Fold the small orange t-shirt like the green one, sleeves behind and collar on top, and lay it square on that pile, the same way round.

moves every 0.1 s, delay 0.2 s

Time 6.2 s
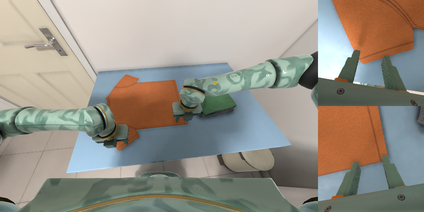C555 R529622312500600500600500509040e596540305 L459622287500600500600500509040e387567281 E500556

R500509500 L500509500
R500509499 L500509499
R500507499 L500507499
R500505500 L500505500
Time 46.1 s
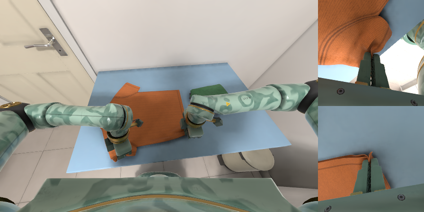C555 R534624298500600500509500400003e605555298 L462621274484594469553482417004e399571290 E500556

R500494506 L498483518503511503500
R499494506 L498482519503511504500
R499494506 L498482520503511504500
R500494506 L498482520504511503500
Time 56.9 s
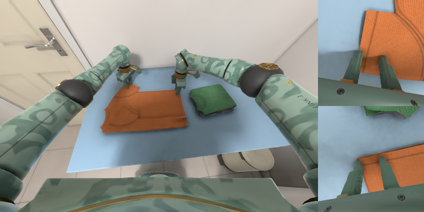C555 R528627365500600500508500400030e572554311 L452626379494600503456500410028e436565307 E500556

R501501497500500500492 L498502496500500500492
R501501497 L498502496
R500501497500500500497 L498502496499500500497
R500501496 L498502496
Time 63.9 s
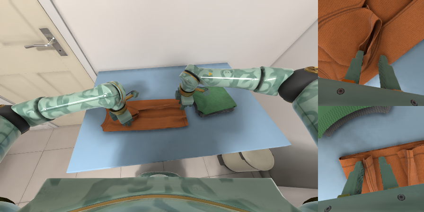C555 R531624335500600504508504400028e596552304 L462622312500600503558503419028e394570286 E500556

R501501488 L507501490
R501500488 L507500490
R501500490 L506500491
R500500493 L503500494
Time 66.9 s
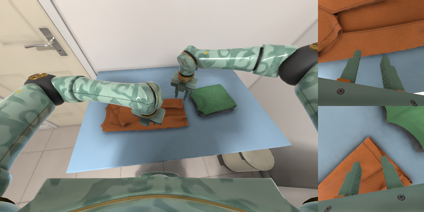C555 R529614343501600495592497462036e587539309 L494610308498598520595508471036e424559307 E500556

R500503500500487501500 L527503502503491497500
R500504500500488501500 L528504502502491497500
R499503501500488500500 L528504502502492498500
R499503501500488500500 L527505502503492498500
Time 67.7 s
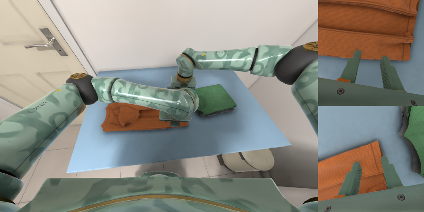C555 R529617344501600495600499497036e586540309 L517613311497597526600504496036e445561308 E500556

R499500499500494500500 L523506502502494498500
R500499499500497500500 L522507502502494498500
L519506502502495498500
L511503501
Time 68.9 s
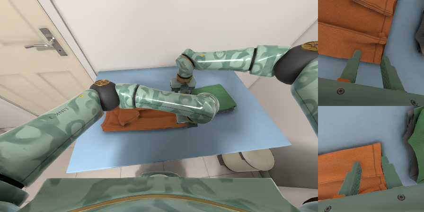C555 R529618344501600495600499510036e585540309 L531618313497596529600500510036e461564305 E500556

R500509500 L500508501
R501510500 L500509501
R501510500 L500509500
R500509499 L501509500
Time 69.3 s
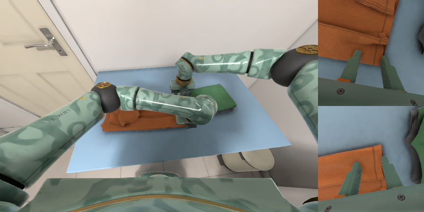C555 R529622344501600495600499510036e585542309 L531621313497596529600500510036e461566304 E500556

R500509499 L501508500
R501508500 L500507500
R500505500 L500505500
R500503500 L500503500
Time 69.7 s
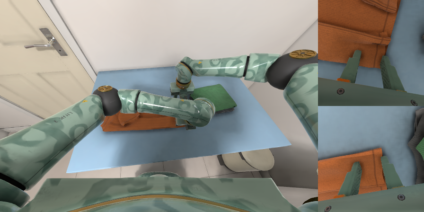C555 R529626344501600495600499510036e584544309 L532625313497596529600500510036e461568303 E500556

hold
L500503500
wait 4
R499502499500500500492 L498502500500500500492
R498502499500500500490 L497502499500500500490
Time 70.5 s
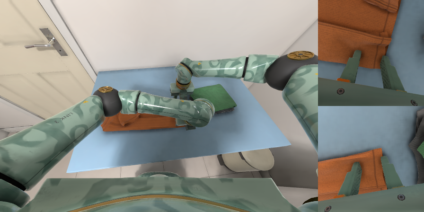C555 R529627345501600495600499510036e584545310 L532626314497596529600500510036e461569303 E500556

R497502500500500500496 L497502500
R497502499500500500490 L497502500500500500492
R497502499500500500494 L496502500
R497502499500500500497 L496502500500500500496
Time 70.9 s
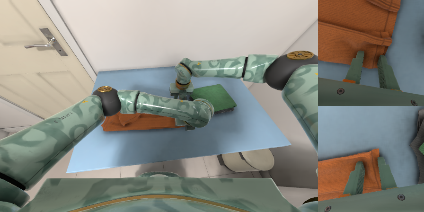C555 R528627345501600495600499510025e584545310 L531626313497596529600500510026e461569303 E500556

R497502499 L496502499
R497502499499500500495 L497502499499500500495
R497502499 L496502500
R497502499500500501495 L496502500500499500495
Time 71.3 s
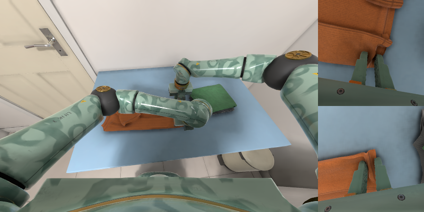C555 R527627344501600496600499510015e583545310 L530626313497595530600500509015e459569303 E500556

R497502499500499501495 L497502500500499500495
R498502499 L498502500
hold
hold
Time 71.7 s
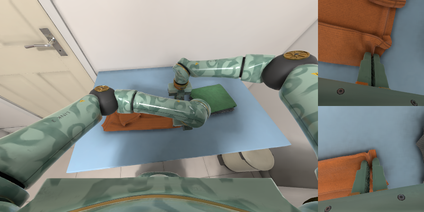C555 R526627344501600495600500510007e582545310 L529626313497596529599500510003e458569304 E500556

hold
R496499499500500500500 L496499499
R493496499 L493496499
R491493499 L491492499
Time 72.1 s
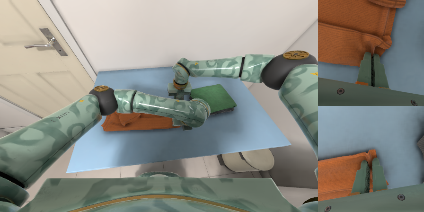C555 R525626344501600495600500510007e581545310 L528626313497596529599500510003e457569304 E500556

R489489499 L490489499e490496503
R488487499 L488488499
R488486500 L488488499
R488487499 L488488499
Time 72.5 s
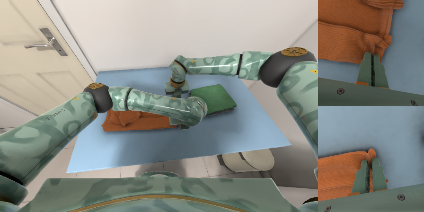C555 R521623344501600495599500510007e579544311 L524622313497596529599500510003e454567305 E500556

R489488499 L489488499
R491490499 L491490499
R493492499 L493493499
R496496500
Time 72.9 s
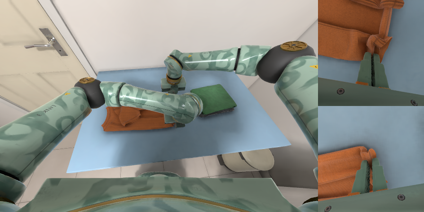C555 R516618344501600495599500510007e576541312 L519617312497596529599500510003e449564307 E500556

hold
L500499499
hold
hold
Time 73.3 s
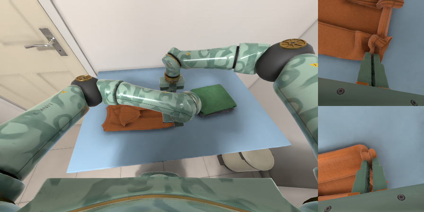C555 R515616344501600495599500510007e575540312 L518616312497596529599500510003e448562308 E500556

L500500500
R500499499
R497496499 L497496499
R493493499 L493493499
R488489499 L489489499
R486486499 L486487499
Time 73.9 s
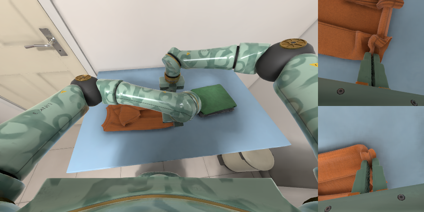C555 R515616343501600495599500510007e574539312 L517615312497596529599500510003e447562308 E500556

R484484499e488496502 L484485499
R481483498 L482482499
R479481499 L480480499
R478478499 L478479499e480485502
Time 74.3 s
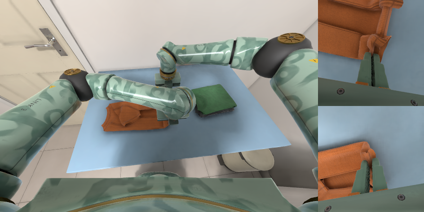C555 R509610343501600495599500510007e570537313 L512610312497596529599500510003e442557310 E500556

R477478498 L477478498
R477478498 L477479498
R477478498 L478479499
R478479499 L479479499
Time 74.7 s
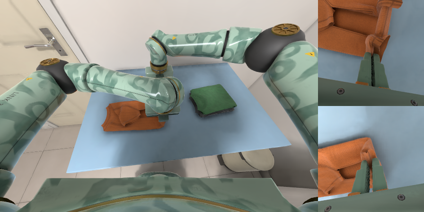C555 R499601343501600495599499510007e562533313 L502601311498596529600500510003e433550311 E500556

R480480499 L480480498
R481481498 L481481498e482486496
R483484498 L483484499e484490496
R485486499 L485486499500500501500
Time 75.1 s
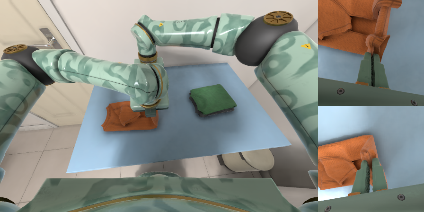C555 R489591342501600495599499510007e551527311 L492591311498596529600500510003e421540309 E500556

R489489499 L489489499
R492491499 L492491499
R495495499 L496495499
hold
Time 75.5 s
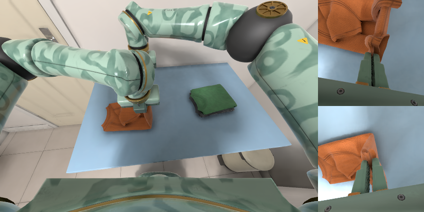C555 R483586341501600495599499510007e547525310 L486585310497596529600500510003e417537308 E500556

L500500500
hold
hold
R501499499
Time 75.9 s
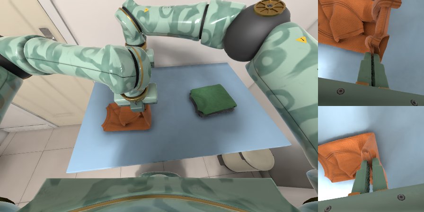C555 R482585341501600495599499510007e545524310 L485584310497596529600500510003e415535307 E500556

R503499500500501500500 L502500500 B500501501
R505499500 L505500500500501500500 B500503503
R508500499500501500500 L508499499 B501504504
R512500499500501500500 L510499499500501500500 B501506506
R516499499500502500500 L514500499500502500500 B501508508
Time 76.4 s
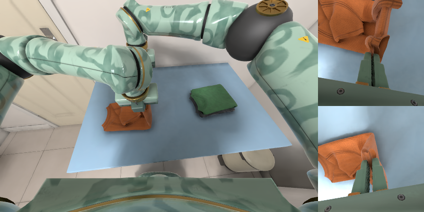C555 R483585341501600495600499509007e546524310 L486584310497596529600500509003e416536308 E500556

R518499499500502500500 L516500498 B502510510
R520499498500502500500 L517499498500502499500e517503504 B502511511
R523500498500503500500 L520499498500503499500e519504504 B502512512
R525500497500503500500 L523500497500503500500e522502504 B502513513
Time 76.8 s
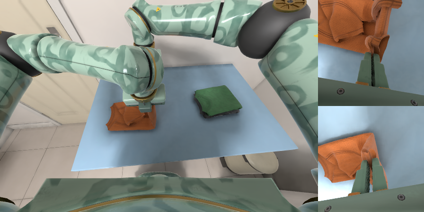C555 R490585341501600495600500507007e554523311 L492584310497596529600501507003e422535310 E500556

R527499497500503500500 L524499497501503500500e524501503 B502514514
R528500497500503500500 L524499497501503500500 B502515515
R529500496499503500500 L525500496500504500500 B503515516
R530499496499503500500 L526500496500504500500 B503515516
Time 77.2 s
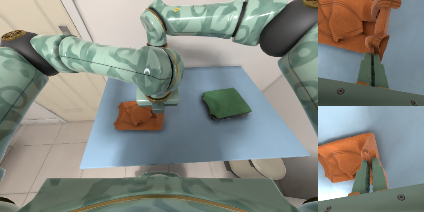C555 R501585341500600495600500503007e565523311 L501584309499596529600500503003e432536311 E500556

R530499496500503500500 L527499496500503499500e525504500 B503516516
R529499495500503500500 L526499495500503499500 B502516516
R528499494500503499500 L524499495500503499500 B502515516
R528500494500503499500 L524499495500503500500 B502515515
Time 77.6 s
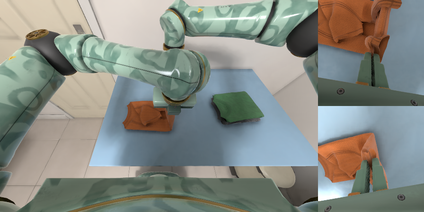C555 R514585339500600495600500498007e578522309 L513584308500596529600501498003e443536312 E500556

R526500495500503500500 L524499495500503500500 B503514514
R524500495499503500500 L521500496500503500500e520505497 B503513513
R522499495499502500500 L519500496501503499500e517506497 B502512512
R519499495500502500500 L517500495500502499500e517503496 B501511510
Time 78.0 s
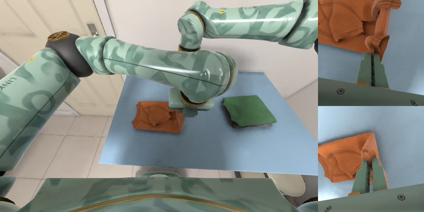C555 R527585337500600495600500493007e591521306 L525584306502596529600501493003e454537311 E500556

R517499495500502500500 L515499495500502500500e515502496 B501509509
R514499496 L512499496 B501507508
R511500498500501500500 L510500498500501499500 B501506506
R508500498 L507499498500501499500 B501504504
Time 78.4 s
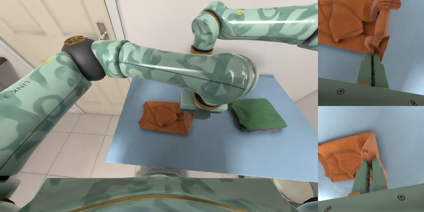C555 R535585335499600495599500490007e598521303 L531584304502596529599500490003e461538310 E500556

L503499498 B501502503
R502499499
hold
hold
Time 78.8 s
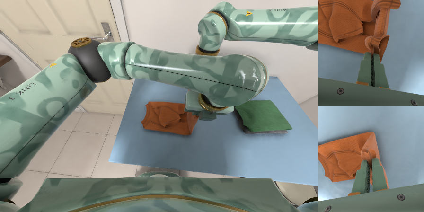C555 R538585335499600495599500489007e601521301 L535584303504596529599500489003e463538309 E500556

hold
R496502500 L496502500
R492505501500500499500 L492505500500500499500
R489507501 L489507501
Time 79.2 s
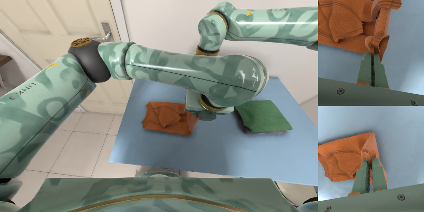C555 R538585335499600495599500489007e601521301 L534584304504596529599500489003e463538309 E500556

R486508501500500498500 L487509501500500499500
R484510502 L484511501500501498500
R482512502500500498500 L482512502
R479514503500500498500 L480514503499500498500e476519502
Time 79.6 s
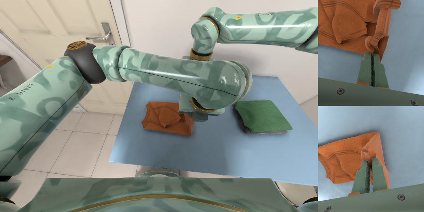C555 R534588335501600495599498489007e596523304 L530587304505596529599498489003e458541310 E500556

R478515503500500498500 L479515503499500498500
R478516503500500498500 L477517502500500498500
R477516503500500497500 L477517502500500497500
R476518503500500497500 L477518502500501497500
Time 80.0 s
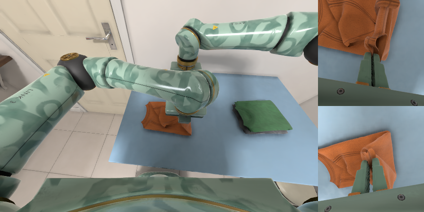C555 R524595337505600494599494489007e584527309 L520595306509596528599495488003e445550311 E500556

R476518503500500497500 L476519503500501497500e469525493
R477518503500500498500 L477519503e468526491
R478518503500500498500 L478518502500500498500
R479518503500500498500 L479517502500500497500
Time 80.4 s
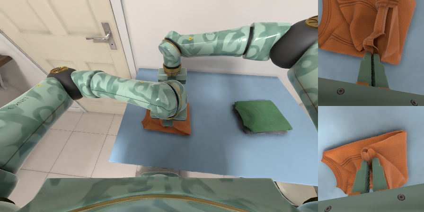C555 R515602338509599493599490489007e574530312 L511602307513595528599490487003e434558309 E500556

R480517502500499498500 L480517502
R482515502501499498500 L482516502500500498500
R484514502501500498500 L484514502500501498500
R486513502500500498500 L486512502500501498500
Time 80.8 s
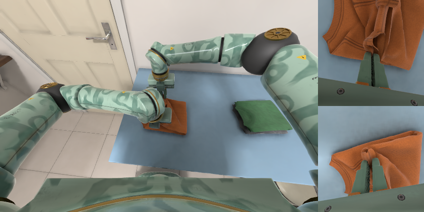C555 R505610339513599493599487489007e561536313 L502610308516595528598487487003e422567303 E500556

R488511501500500498500 L487511502500500498500
R490509501 L490509501
R492506501 L493507500500500499500
R496503500500500500500 L496504500
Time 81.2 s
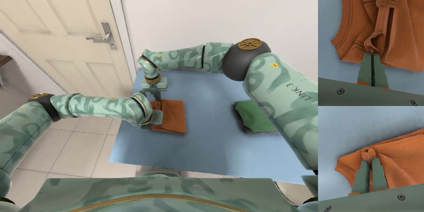C555 R499616340516598493598483489007e552540312 L495616309520594527598484486003e412572298 E500556

hold
hold
L501499499
hold
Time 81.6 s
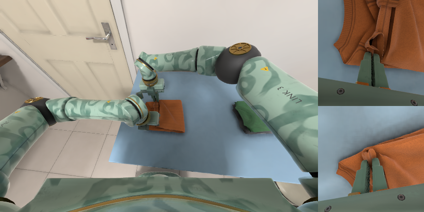C555 R497618341516598493598483489007e549542312 L493618310520594527598483486003e410573296 E500556

hold
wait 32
R500500499500499499500 L500500498
R500501498 L499501497499499500500
R500501497500498500500 L499502496499498499500
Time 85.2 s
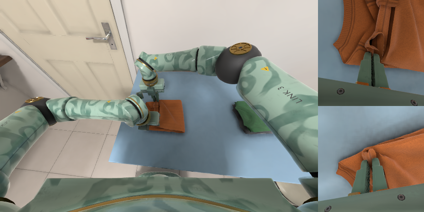C555 R497618341516598493598483489007e549542312 L493618309520594527598483486003e410573296 E500556

R500502496499497501500 L499503495499497499500
R499502495499497500500 L499503495500497499500
R499501496500497500500 L500503495500497499500
R500501496 L500502496
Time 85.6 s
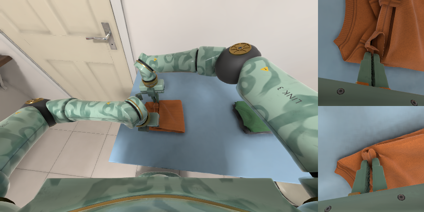C555 R497619339517598493598483492007e549542312 L493619308520594527598482489003e409574295 E500556

R500501497500498501509 L499501496499499500514
R498501499500499502500 L497501498500499502500
R495500500500500504513 L495501499501499504510
R493500499500500505500 L494501500501499505500
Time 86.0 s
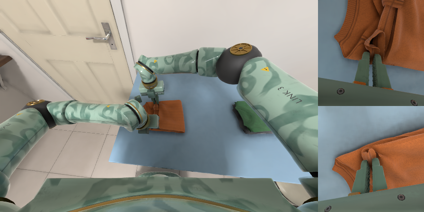C555 R497620338516598493599483496013e549542312 L493620306520594527598481492016e409575294 E500556

R493501499501500505508 L494500500500499505508
R492502500501500505500 L492501500500499506500
R491502500501500506504 L490502500501499506504
R489502500501500506500 L488502501501499505500
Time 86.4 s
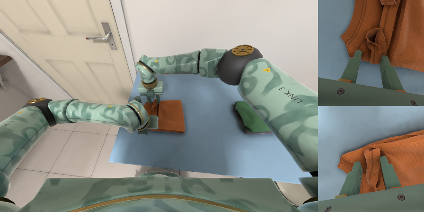C555 R494620338510599494599490496034e551543312 L490621306514595528599487494034e410574296 E500556

R487502501500500505500 L487502500500499504500
R486502500500500503500 L486502500500500504500
R486502500501500502500 L486502500500500503500
R487501500 L488501500
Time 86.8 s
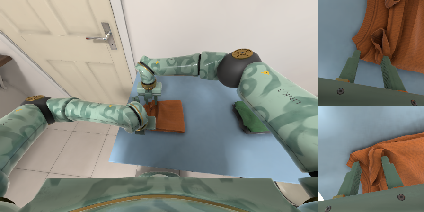C555 R489621338502600494600498496038e551545312 L485622307506596529600495495038e409572296 E500556

R488500500500500501503 L489501500
R490500500 L490500500
R492500500 L491500500
R495500500 L495500500
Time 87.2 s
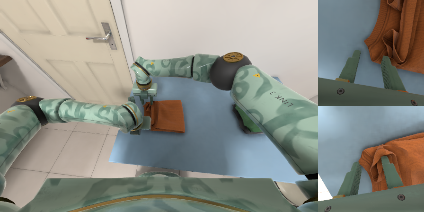C555 R483622338500600495600500496040e546547311 L480622307504596529600498495038e405571294 E500556

hold
hold
R501499500
hold
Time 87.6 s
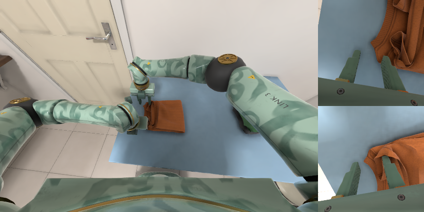C555 R481622339500600495600500496041e544547310 L477622307504596529600498495038e403571293 E500556

hold
hold
R501494499 L501493500501500500500
R501488499 L502488500502500500500
R502486500499500500500 L504486501502500500500
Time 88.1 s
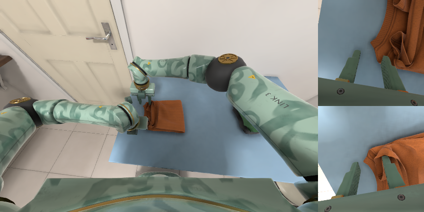C555 R481622339499600495600500496041e544547310 L477622307504596529600498495038e403571293 E500556

R503487500499500500489 L506487501502500500492
R505489499499500500500 L509489502502500500500
R508491498499500500485 L512491502502500500485
R514492498 L519492501503500500500e520500510
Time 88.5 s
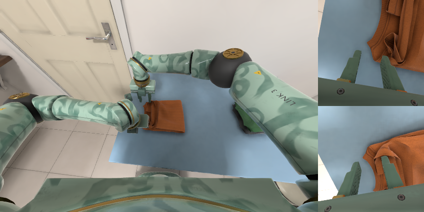C555 R482616339500600494600500496030e546543311 L479616307504595532600498495030e406567297 E500556

R519493497499500500492 L526493501503500499492
R522495497498500501500 L528495500503500499500
R522498497e523501503 L527498500503500500500
R521502497499500500500e520503502 L525502501502500500500
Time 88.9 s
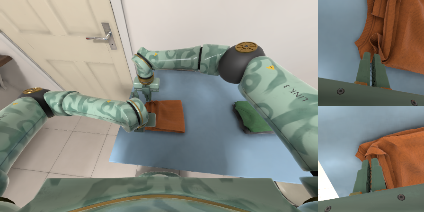C555 R488614338499600493600500496004e552541312 L487614308504594535600497495005e413567300 E500556

R519505497e519503500 L522505501
R514507497499500500500 L516508501501500499500
R510509497498500500500 L510510500
R505510498 L505511500501500500500
